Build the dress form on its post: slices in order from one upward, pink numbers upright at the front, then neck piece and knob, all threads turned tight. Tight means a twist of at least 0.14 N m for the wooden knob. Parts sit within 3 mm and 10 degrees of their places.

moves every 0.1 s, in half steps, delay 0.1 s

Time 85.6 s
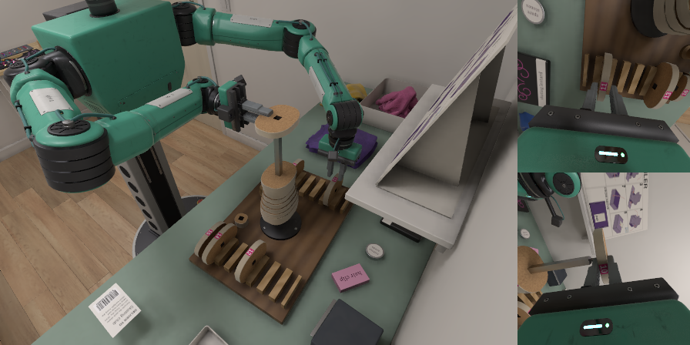C543 R504591395582499442500400500015e423569345 L551659415500600498418501557024e529586505

hold
hold
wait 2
R497498497 L496496500
hold
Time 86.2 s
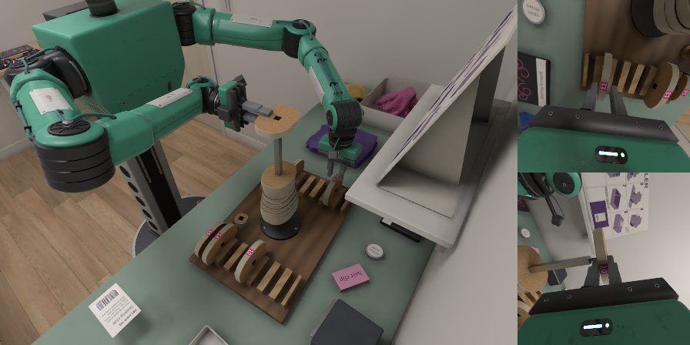C543 R504591395581500442500400500015e423569345 L551659415500600498418501557024e529586505

R496498500
L497498499
hold
R496504502 L498504501
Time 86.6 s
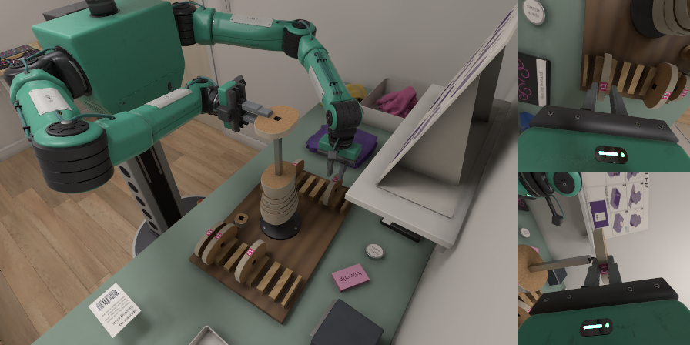C543 R504591395581500442500400500015e423569345 L551659415500600498418501557024e529586505

R495514504 L496512502
R495524504499502498500 L496524502
R496528502 L498536501
R498538501 L498538501
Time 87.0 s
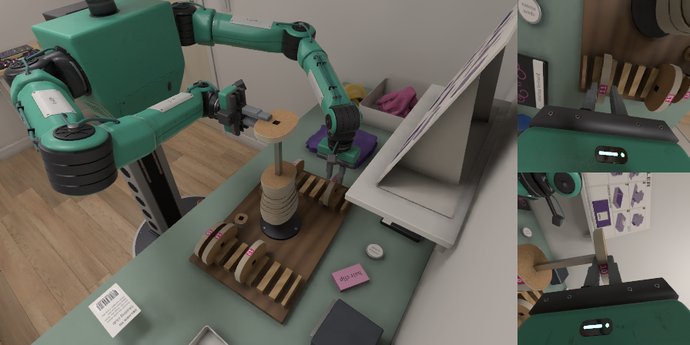C543 R503595395581499441500400501015e424571346 L551663415500600498418501557024e529588505

R498552501e504528505 L496530502e495516489
R496572502501500502500e508538507 L498516501
R496586502e505552506
R496594502e506556508
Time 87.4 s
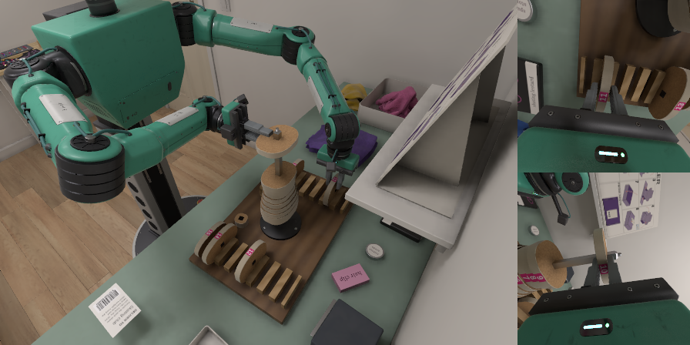C543 R504607395581499441499400501015e425577347 L551669415500600498418501557024e528591504

R496586500e505552511
R496568502e504540509 L496498502
R496546502
R496526502
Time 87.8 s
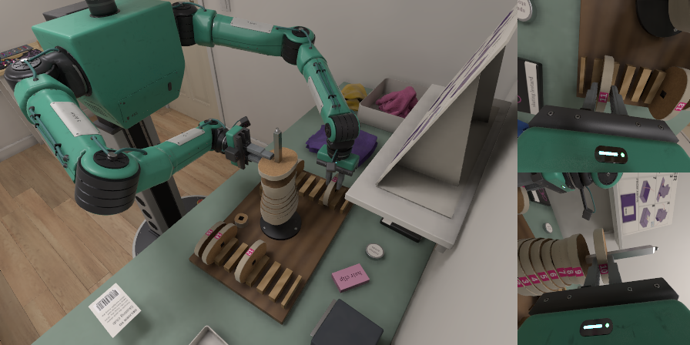C543 R504624395581499441499400501015e426588349 L551669415500600498418501557024e528591504

hold
hold
R496498502500500500510 L498498501500500500484
R496498502500500500506
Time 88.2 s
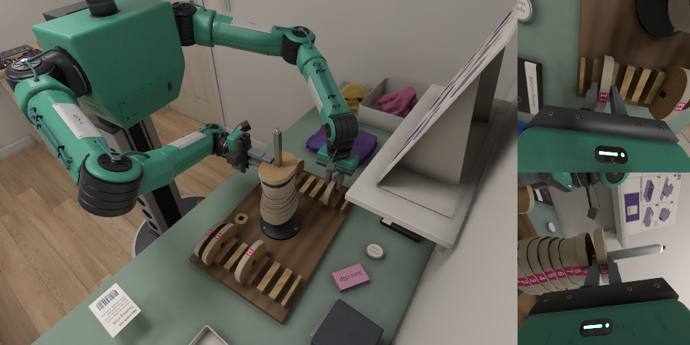C543 R504626395581499441500400501016e427590350 L551669415500600498418501557022e528591504

hold
hold
hold
hold
R484494509 L498480501
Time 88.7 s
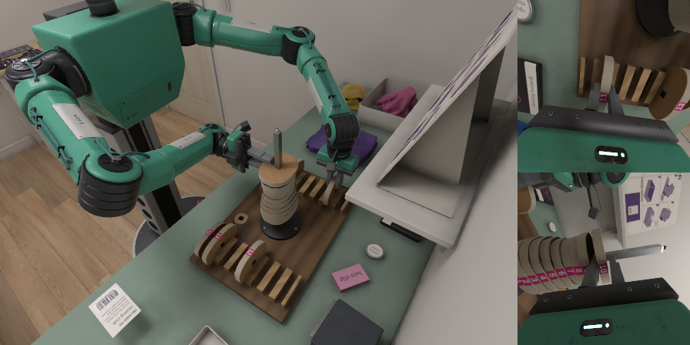C543 R504627395581500441500400501022e427590350 L551669415500600498418501557015e528591504

R469496519500500500500 L498458501
R451496527503500501500 L498426501
R437496525505500506500e494506496 L494400501
R435496501512500516500e474492477 L492388502495500494500
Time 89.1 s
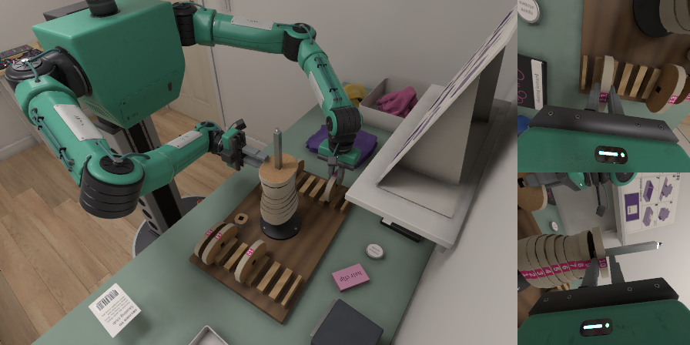C543 R499627398581501441501400500021e426592350 L551661415500600498418501557015e529588505

R440500475519500527503 L488390503491500486500
R447504461521500530500 L484408503485500478500e509452538
R454508457521500530500 L478426504480500472500e508460547
R462512456523500531500 L477436506477502469500
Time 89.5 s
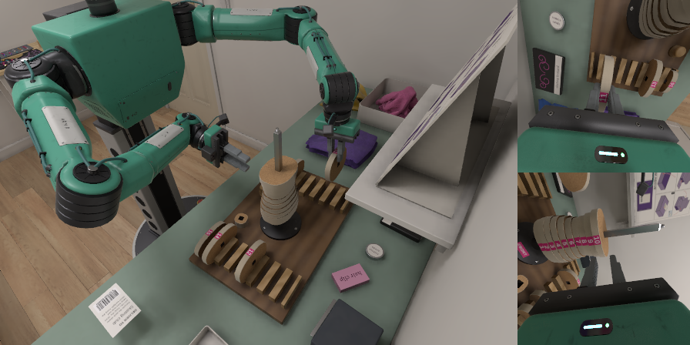C543 R486627395579521443517402488024e417589342 L549639415509599491419513557015e531577512

R467516456523500531500 L477442506477502469500
R471520452523500531500 L477444506477500469500
R477524451521500530500 L475444507479500468500
R479526450521500530500 L475444507479500468500e499476531
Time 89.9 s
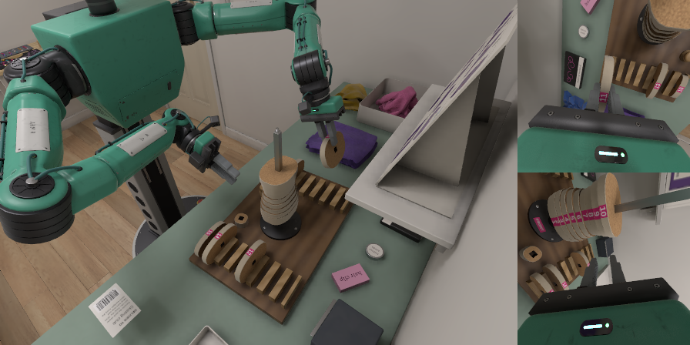C543 R479631385571548449539412472024e401585332 L544626416532591475425540553015e532571523

R480526452521500532500 L477442506476500467500e498482525
R483526453523500531500 L475440507476500467500e498486525
R486526456522500529500 L476440509479500468500
R491528456521500532500 L474440510479500468500
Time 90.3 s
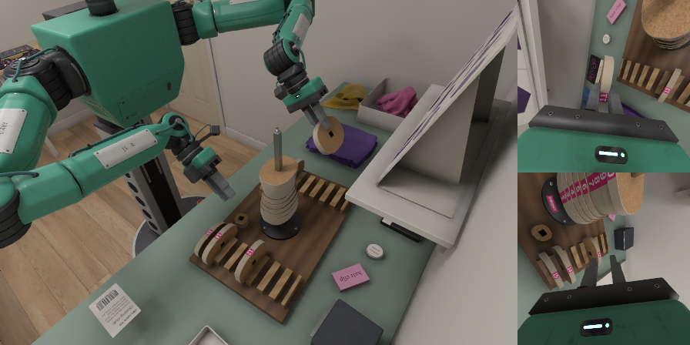C543 R475636375558570458557429460024e387580327 L539614418552576461438565544015e532566530

R499526459521500532500e482480495 L475440507477500469500
R504528461523500531500e496484500 L473440508476500467500
R508528465522500529500 L473440508479500468500
R515528466521500530500 L469440505479500468500
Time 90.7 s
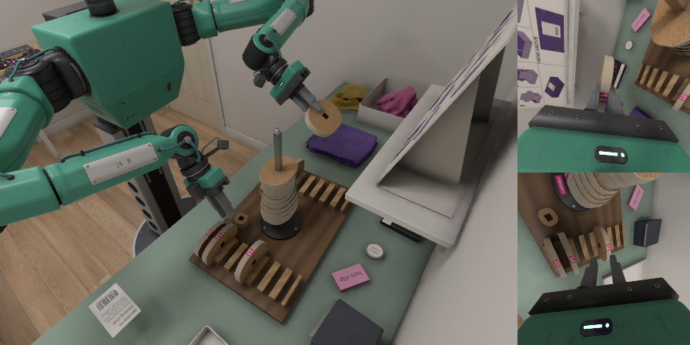C543 R475643365539587471571451449024e382577325 L534602419568554450456584531015e531565533

R521528468521500532500 L464440499476500467500
R529530471521500532500 L456444490476500467500
R532532474521500530500 L447452476479500468500
R531538477520500528500 L437464454480500472500e499500408
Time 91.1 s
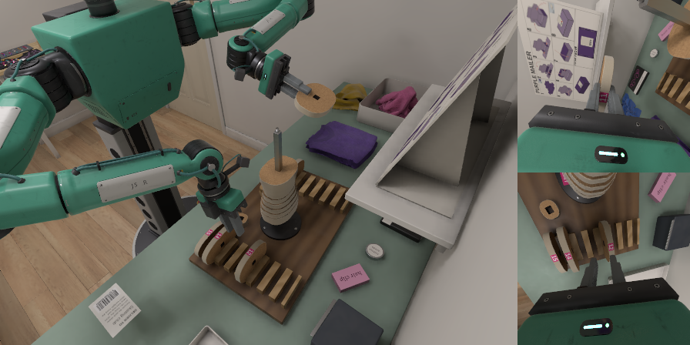C543 R479649358518597486579477444024e388577327 L526590419577528443477596516015e531565529

R527542481517500523500 L431478437484500479500e491502385
R518538487511502515500 L427490428488500484500e482506374
R508532494506502508500 L429500427491500486500e475514379
R500516500 L438508438492500488500e475516399
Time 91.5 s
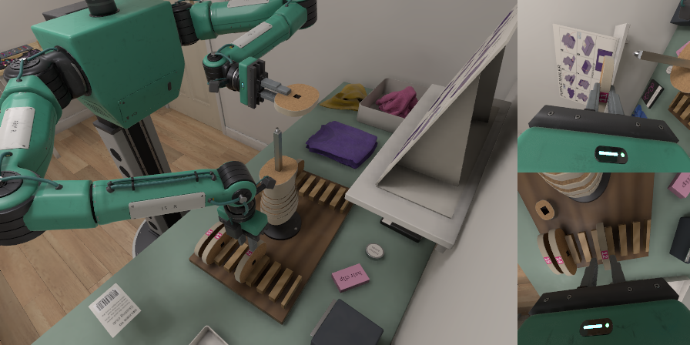C543 R486658354501600499581499442024e398581330 L513585407580508441493600505015e530565507

L454518453494500492500e479520426
R499496503 L473522475496500495500
L487522491
L497512499499502498500
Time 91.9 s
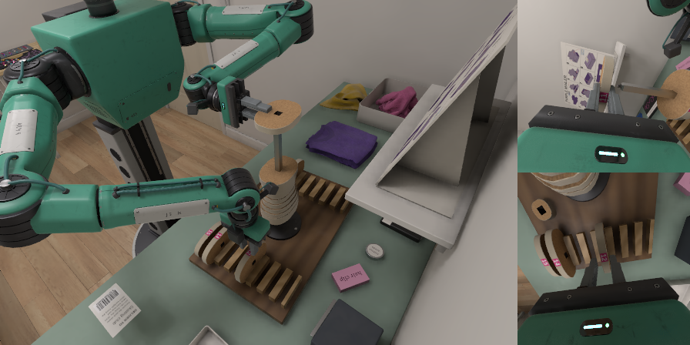C543 R486660354499600500581500442024e399583331 L503589396581500441500600500015e525569489

L499504503
L500498504500500500500
hold
hold
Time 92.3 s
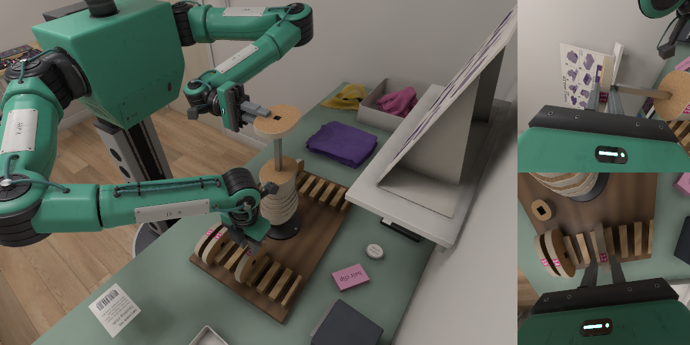C543 R486660354499600499581500441024e399583331 L503590395580500441500600500015e525570489

hold
R499498503
R500498504 L500498504
hold
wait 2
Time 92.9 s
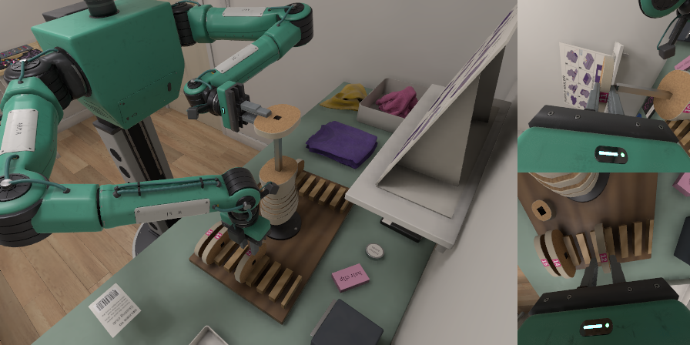C543 R486660354499600499581500441024e399583331 L503590396581500441500600500015e525570489

R499506503 L496508502
R499518503 L496518502
R500532504 L498526501
R500540504 L499530503
R499536503 L499540503e499520494
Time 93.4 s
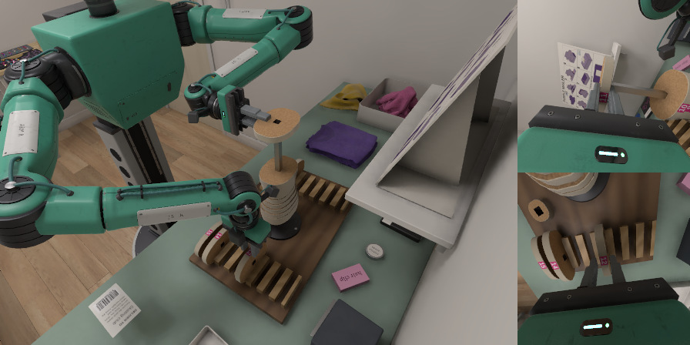C543 R486664354499600500581500441024e399585331 L503594395581500441500600500015e525573488

R499524503 L499550503
R499510503e506502504 L497568503
L498580505
L499580503
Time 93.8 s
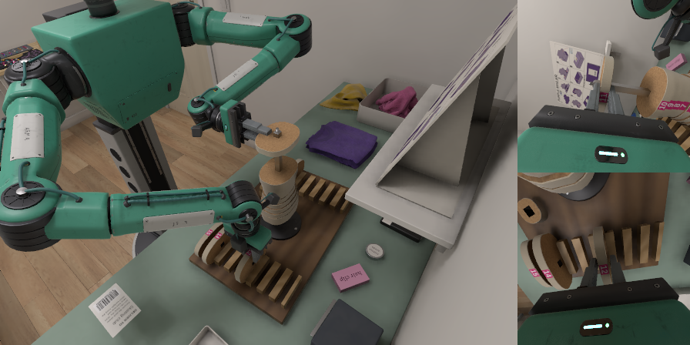C543 R486670354499600499581500442024e400588332 L503605395581500441500600500015e524579487

L499572503e493544494
L499550503e493530494
R498498501 L497530503e497518497
L497514503
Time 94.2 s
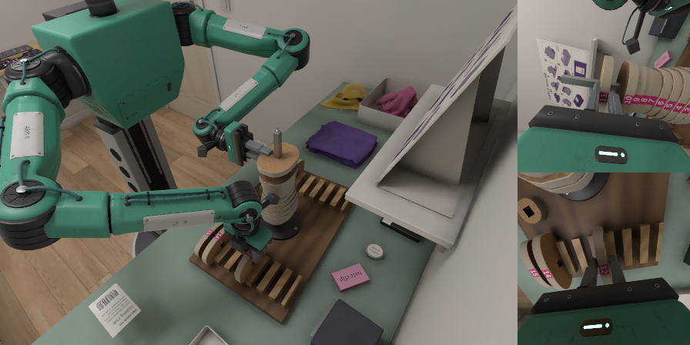C543 R486670354499600499581500442024e400587332 L503620395581500441500600500015e523588485

hold
hold
R499498503500498500484 L499498503500500500510
L499498503500500500506
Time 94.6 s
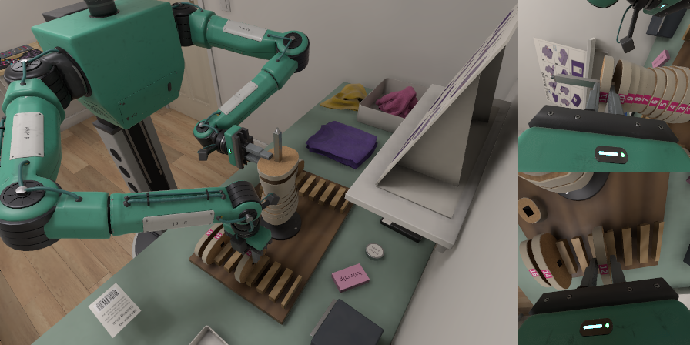C543 R486670354499600499581500441024e400587332 L503622395581500441500600500015e523589485

hold
hold
L499496503
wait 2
R499480503 L486496513
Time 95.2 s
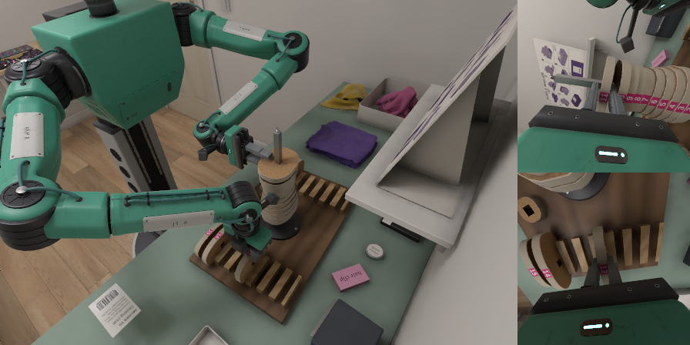C543 R486670354499600499582500442015e400587332 L503622395581501441500600501022e523589485

R499458503 L473496523
R499426503 L460496538501500502500
R497404503497500499500e495454494 L457496551503500507500e501508506
R500388504495500494500e487444491 L477498561512500516500e515494533
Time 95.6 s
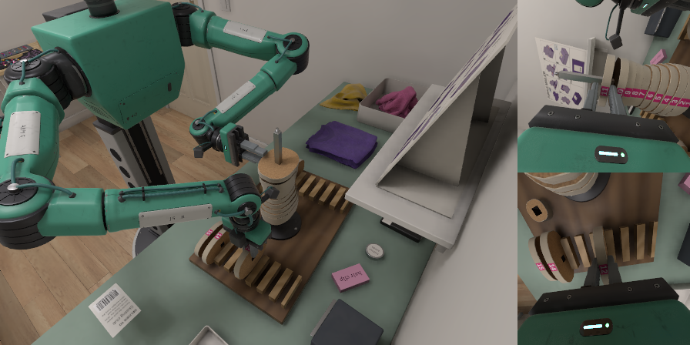C543 R486662354499600500582500442015e399584331 L498622399581501441499600501022e522590485

R499390507490500487500e480448490 L505500564518500525503
R501404511483500477500 L522504562521500530500
R499424512480500472500 L527508558522498529500
R499436512479500468500 L531514552522498529500
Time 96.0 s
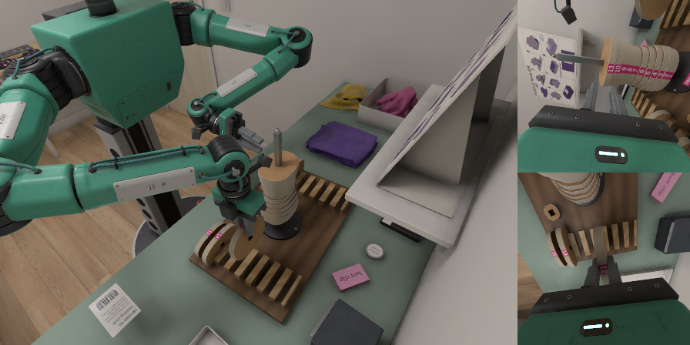C543 R486640355510599492581487443015e394573329 L497622412579521442483598512024e527588496

R499442512479500468500e470474492 L534518546521500532500
R500444513477500469500e475474494 L536524541521500532500
R500444513477500469500 L540528539521500532500
R497442512477500469500 L541530536521500532500e507480576
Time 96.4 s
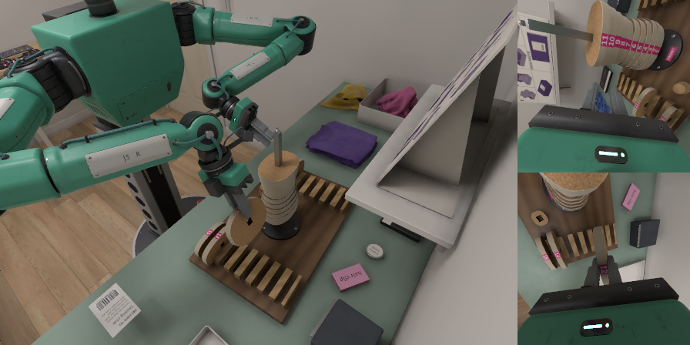C543 R486627357532592476575460447015e387567327 L504626422571547448462588527024e531586514

R497442512479500468500 L541530536521498532500e503480569
R497440512478500466500 L537530533522498529500e502480556
R497440512476500467500 L535532532523500531500
R497440512477500469500 L530532528521500532500
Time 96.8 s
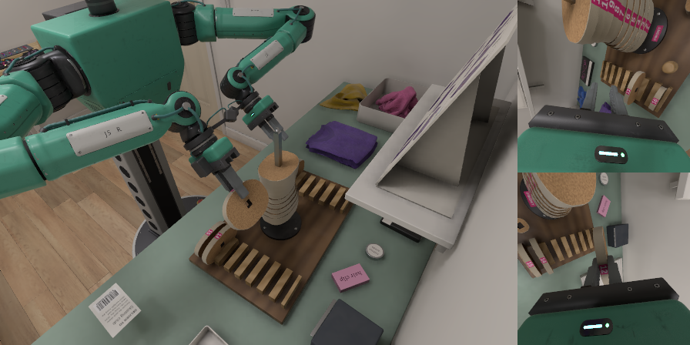C543 R486615360552576462562436456015e383564326 L513633429558570458443572540024e532582528

R498440514477500469500 L526532523521500532500
R496440515477500469500 L518534520522500529500
R494440516478500466500 L515534517522500529500
R498440519478500466500e511492504 L511536515521500532500
